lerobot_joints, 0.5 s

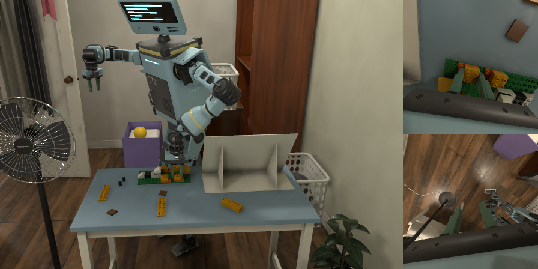R joints 97 72 -76 127 94 -98 -50, 350 -331 313, 0 0 -100, -97 -25 0, 41. L joints 75 87 -113 120 58 -50 107, 230 439 34, 0 0 -100, 88 -47 0, 31. Torso joints 500. Base. Camera 943 1689 828, -52 -76 -38, -83 57 0
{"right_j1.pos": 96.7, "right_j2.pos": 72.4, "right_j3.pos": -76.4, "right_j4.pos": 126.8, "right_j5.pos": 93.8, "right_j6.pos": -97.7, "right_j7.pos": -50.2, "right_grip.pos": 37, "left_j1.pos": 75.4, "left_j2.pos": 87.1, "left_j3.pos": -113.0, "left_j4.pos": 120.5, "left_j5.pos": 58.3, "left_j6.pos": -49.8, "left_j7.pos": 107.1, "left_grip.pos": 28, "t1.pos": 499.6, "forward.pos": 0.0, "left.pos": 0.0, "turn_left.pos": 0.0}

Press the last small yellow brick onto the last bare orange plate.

{"right_j1.pos": 96.8, "right_j2.pos": 72.1, "right_j3.pos": -76.4, "right_j4.pos": 126.6, "right_j5.pos": 93.8, "right_j6.pos": -97.9, "right_j7.pos": -50.0, "right_grip.pos": 37, "left_j1.pos": 74.4, "left_j2.pos": 85.7, "left_j3.pos": -113.4, "left_j4.pos": 118.8, "left_j5.pos": 57.6, "left_j6.pos": -48.3, "left_j7.pos": 107.8, "left_grip.pos": 0, "t1.pos": 499.2, "forward.pos": 0.1, "left.pos": 0.2, "turn_left.pos": 0.0}
